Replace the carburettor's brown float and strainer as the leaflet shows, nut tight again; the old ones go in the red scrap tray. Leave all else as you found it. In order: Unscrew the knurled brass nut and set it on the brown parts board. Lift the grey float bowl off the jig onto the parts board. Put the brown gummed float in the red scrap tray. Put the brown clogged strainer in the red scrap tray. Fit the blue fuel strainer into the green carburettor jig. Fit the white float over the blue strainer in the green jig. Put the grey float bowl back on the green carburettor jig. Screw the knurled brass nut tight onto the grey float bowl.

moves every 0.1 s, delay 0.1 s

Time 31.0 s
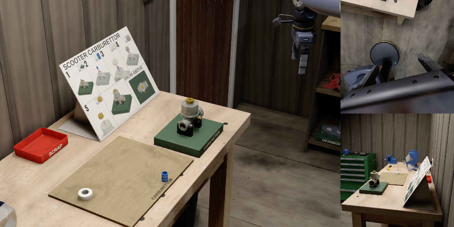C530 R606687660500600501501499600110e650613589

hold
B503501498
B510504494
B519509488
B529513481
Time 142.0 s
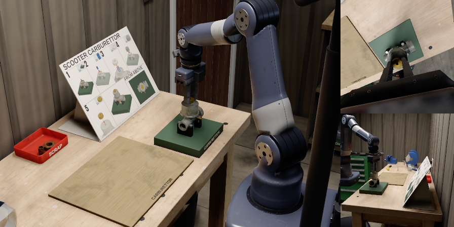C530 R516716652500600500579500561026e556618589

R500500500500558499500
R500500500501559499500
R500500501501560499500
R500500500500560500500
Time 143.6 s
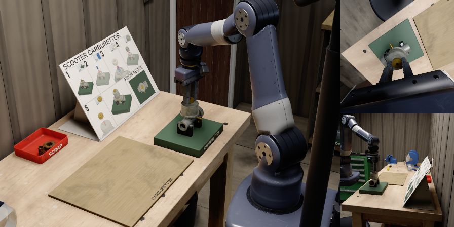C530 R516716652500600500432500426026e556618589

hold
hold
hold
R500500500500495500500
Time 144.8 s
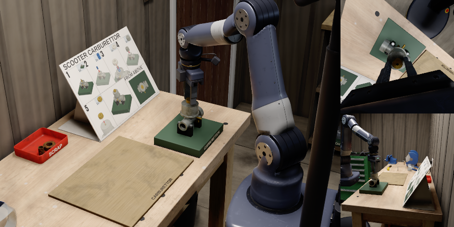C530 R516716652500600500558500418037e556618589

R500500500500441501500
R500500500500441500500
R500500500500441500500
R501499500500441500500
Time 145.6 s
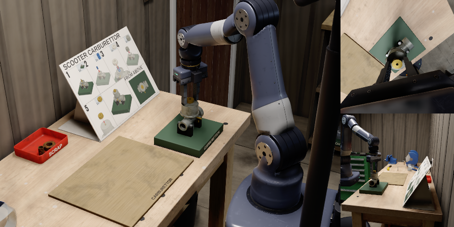C530 R516716652500600500568500573037e556618589

R500500500500442500500
R501499500499441500500
R501499500499441500500
R500500500500441501500
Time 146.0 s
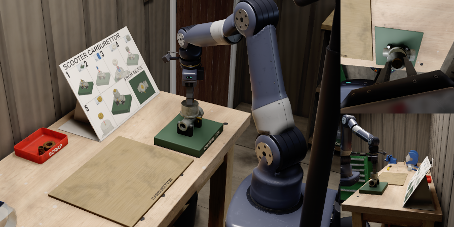C530 R516716652500600500487500599037e556618589

R500500499500441501500
R501500499500441500500
R501500500500441500500
R500500500500440501500
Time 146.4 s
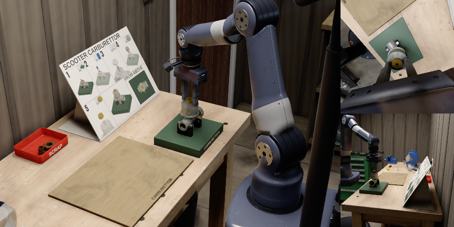C530 R516716652500600500415500553037e556618589

R500499500500441501500
R501499500500445500485
R501499500500465500500
R500500499500488500500
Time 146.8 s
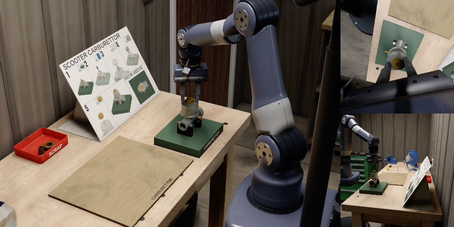C530 R516716652500600500404500474028e556618589

hold
R501500499500504500500
R501500499500525500495
R501500499500547500500
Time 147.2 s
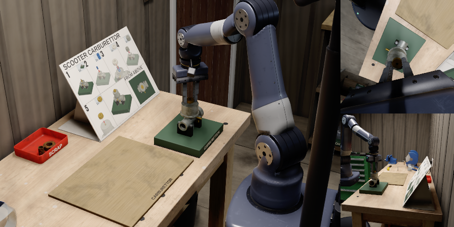C530 R516716652500600500401500484026e556618589

R500500499500557500500
R500500499500559500500
R500500499500559500500
R500500499500559499500
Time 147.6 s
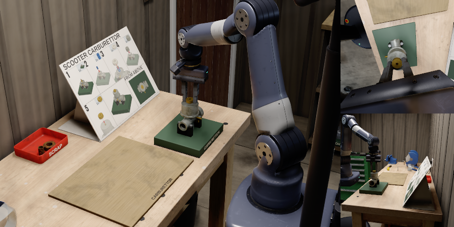C530 R516716652500600500424500565026e556618589

R500500500500559499500
R500500500500559500500
R499500500500559500500
R499500500500560500500
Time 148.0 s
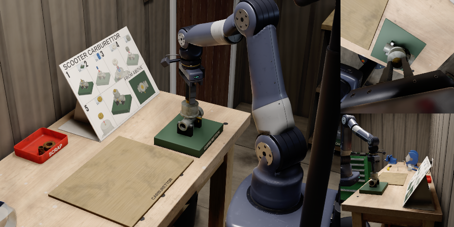C530 R516716652500600500492500600026e556618589

R499500500500559500500
R499500500500559500500
R499500501500559500500
R500500501500560499500
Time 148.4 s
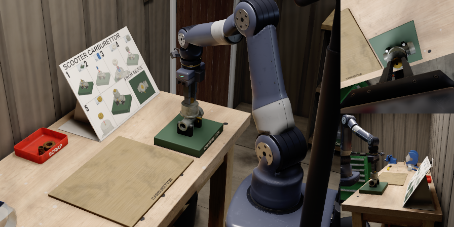C530 R516716651500600500572500569026e556618589

R500500501500559499500
R500500501501559499500
R500500501501559499500
R500500501501559499500
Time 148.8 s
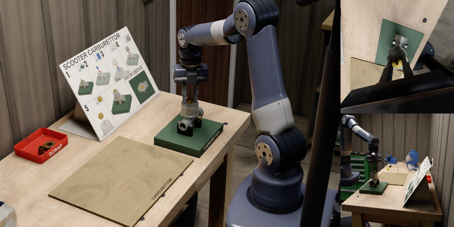C530 R516716651500600500597500478026e556618589

R500500501501559499500
R501500501500560499500
R501500501500559500500
R501500501500559500500
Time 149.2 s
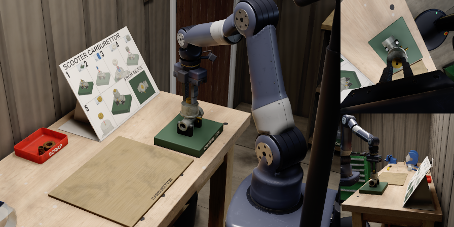C530 R515716652500600500545500410026e556618589

R501500501500560499500
R501500500500559499500
R501500500500558499500
R501500500500556499500
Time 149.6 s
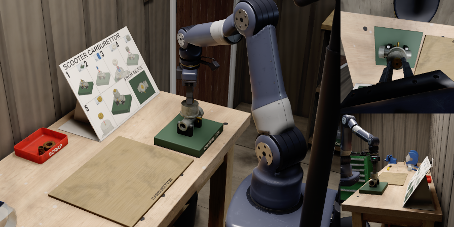C530 R515716652500600500458500409026e556618589

R501500500500535499500
hold
R501500500501502500500
hold
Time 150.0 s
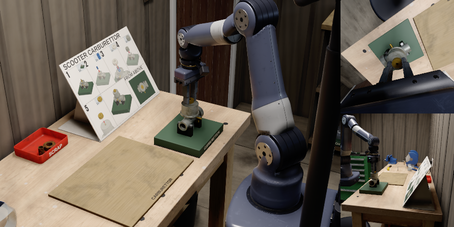C530 R515716652500600500433499426026e556618589

hold
R501500500500500500511
hold
hold
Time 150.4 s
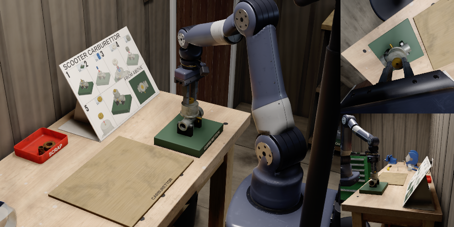C530 R516716652500600500432499426037e556618589

hold
R500499499500496500500
R500499499500475500500
R500500500500453500500
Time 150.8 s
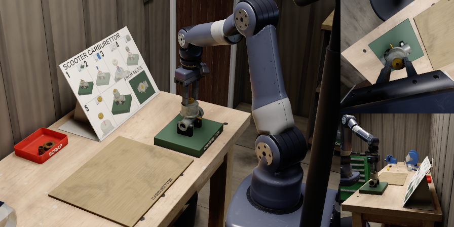C530 R516716652500600500437500422037e556618589

R501500500500442500500
R501500500500441500500
R500499499500441501500
R500499499500441501500
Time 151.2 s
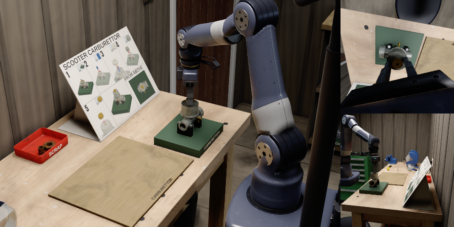C530 R516716652500600500517500401037e556618589

R501500500500441500500
R501500500500441500500
R500500500500441500500
R500499500500441500500
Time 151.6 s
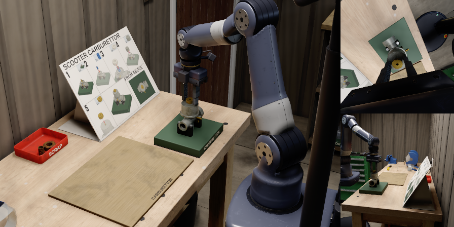C530 R516716652500600500587500451037e556618589

R500499500499441500500
R501500500499441501500
R501500499500441501500
R501500499500441500500
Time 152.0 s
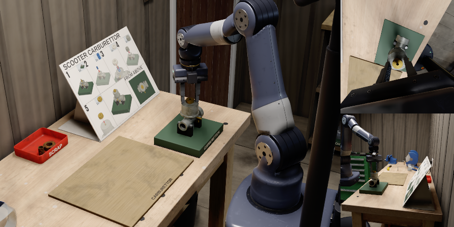C530 R516716652500600500588500547037e556618589

R500499500500442500500
R500500500500441500500
R500500500500440500500
R500500499500441500500
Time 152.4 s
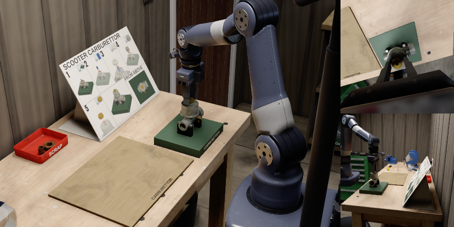C530 R516716652500600500530500595037e556618589

R501499500500441501500
R501499500500441501500
R501500500500441500500
R500500499500441500500
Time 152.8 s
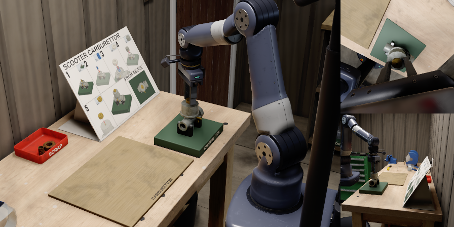C530 R516716652500600500446500584037e556618589

R500499499500441500500
R500499500500441500500
R500500500500442501500
R501500500500445501485
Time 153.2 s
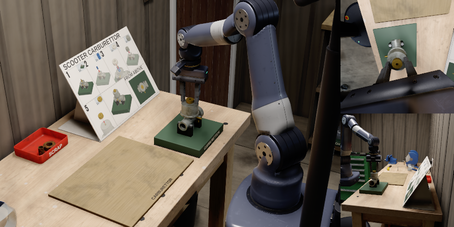C530 R515716652500600500401500511037e556618589

R501499500500465500500
R501499500500487500500
hold
R500500500500504500500
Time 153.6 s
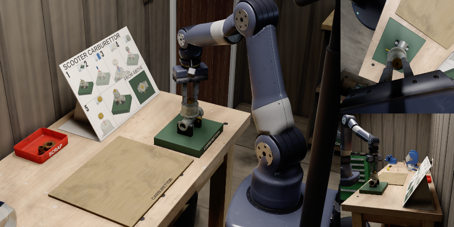C530 R516716652500600500405500469026e556618589

R500500500500525500495
R500500500500547500500
R500500500500558499500
R500500500500559499500
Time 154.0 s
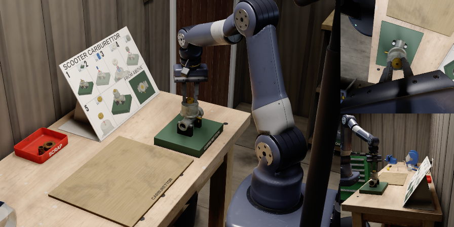C530 R516716652500600500401500516026e556618589

R500500500500559499500
R500500500500558500500
R500500500500559500500
R500500500500560499500
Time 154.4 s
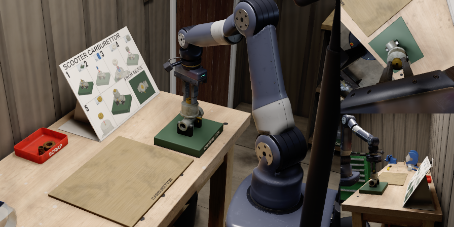C530 R516716652500600500450500586026e556618589

R500500500500559499500
R500500500500559500500
R500500500500559500500
R500500500500558500500
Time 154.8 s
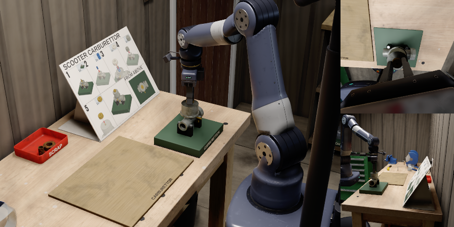C530 R516716652500600500545500589026e556618589

R500500500500559500500
R500500501500560499500
R500500501500560499500
R500500501501559499500
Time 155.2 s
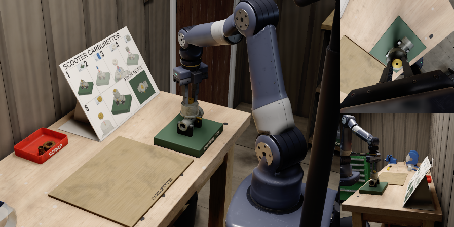C530 R516716651500600499595500532026e556618589

R500500501501559499500
R500500501501560499500
R500500501500559499500
R501500501500558499500
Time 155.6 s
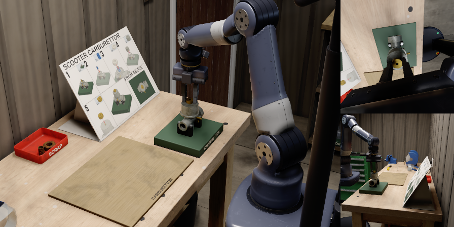C530 R516716652500600500585500447026e556618589

R501500501500559500500
R501500500500559499500
R501500500500560499500
R501500500500559499500
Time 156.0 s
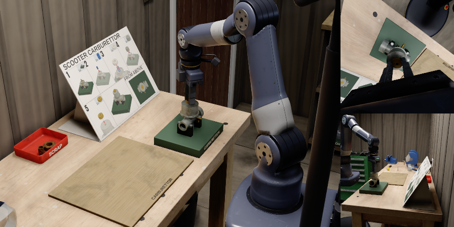C530 R515716652500600500513500401026e556618589

R501500500500560499500
R501500500500555499500
R501500500501534500500
R501500500501513500500
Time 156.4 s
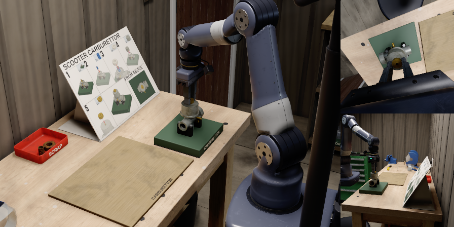C530 R516717652500600500436499423026e556618589

hold
hold
R501500500500499499511
hold
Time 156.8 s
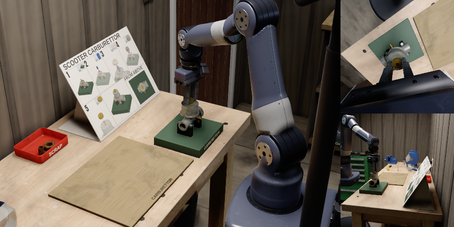C530 R516717652499600500432500426027e556618589

R500499500500500500500
hold
R500500499500496500500
R501500499500476500500
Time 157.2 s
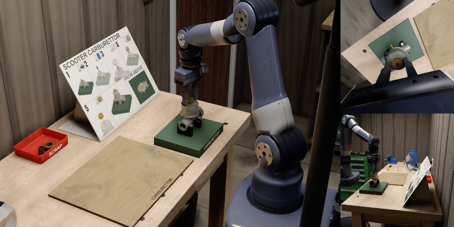C530 R516716652500600500433500426037e556618589

R501500500500455500500
R500499500500445500500
R500499500500443501500
R500500500500442501500
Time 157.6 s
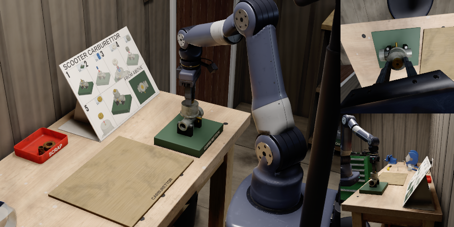C530 R516716652500600500492500400037e556618589

R501500500500443500500
R501500499500443500500
R500499499500443500500
R500499500500443500500
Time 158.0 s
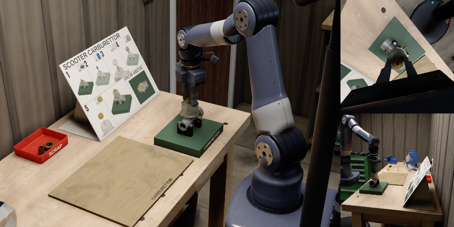C530 R516717652500600500578500437037e556618589

R500500500499443500500
R501500500499443500500
R501500500500443501500
R501499499500442501500
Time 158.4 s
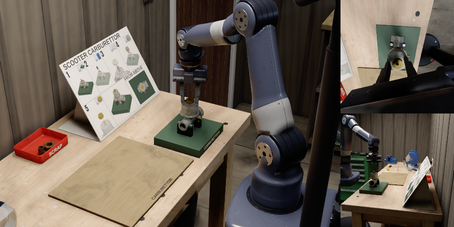C530 R516717652500600500599500517037e556618589

R500499499500442500500
R500500500500443500500
R500500500500444500500
R501500500500443500500
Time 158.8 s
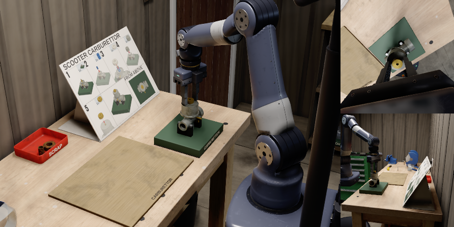C530 R516717652500600500560500580037e556618589

R501499500500443500500
R500499500500443500500
R500500500500443500500
R500500499500443500500
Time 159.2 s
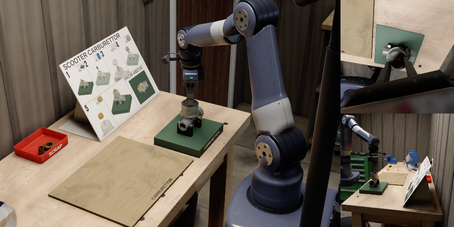C530 R516716652500600500479500598037e556618589

R501500499499446501481
R501499500500467501500
R501500500500488500500
hold
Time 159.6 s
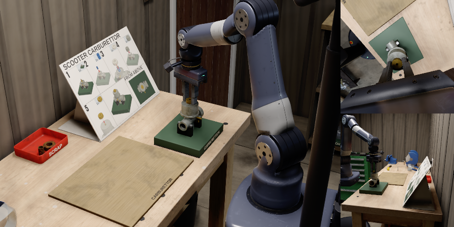C530 R516717652500600500426500567026e556618589

R500499500500504500500
R500499500500523500500
R500500500500543500490
R500500500500553500500
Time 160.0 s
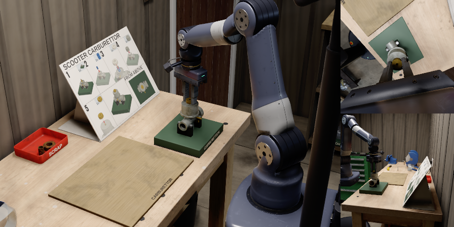C530 R516717652500600500443500582026e556618589

R500499500500554499500
R500499500500554499500
R500500500500553500500
R500500500500553500500
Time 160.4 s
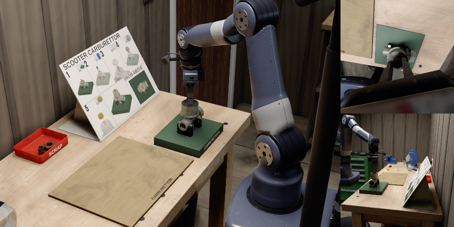C530 R516717652500600500520500598026e556618589

R500500500500554500500
R500500500500554500500
R500499500500553499500
R500500500500554499500
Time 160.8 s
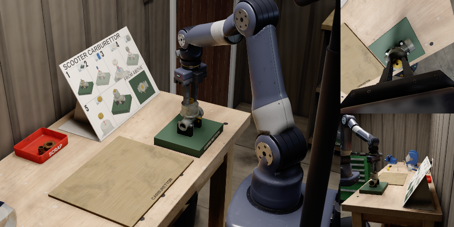C530 R516717652500600500589500545026e556618589

R500500500501554499500
R500500500501548499500
R500499500500542500500
R500499500500537500500
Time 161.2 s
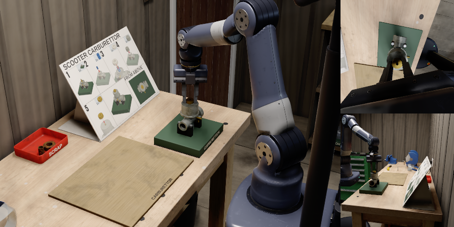C530 R516717652500600500598500483026e556618589

R500499500500531500500
R500499500500519500500
R500500500500508500500
hold
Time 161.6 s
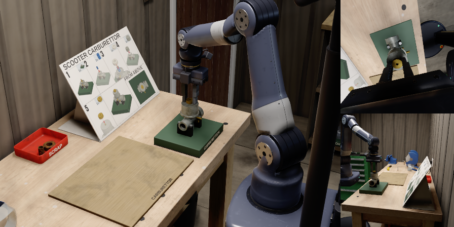C530 R516717652500600500586500449027e556618589

hold
R500500500500508500500
R500500500500513500500
R500500500500510500500
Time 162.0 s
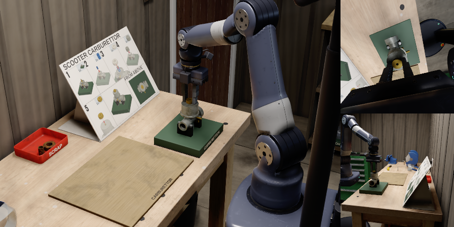C530 R516717652500600500582500443027e556618589

hold
hold
R500500500500510500500
R500500500500518500500
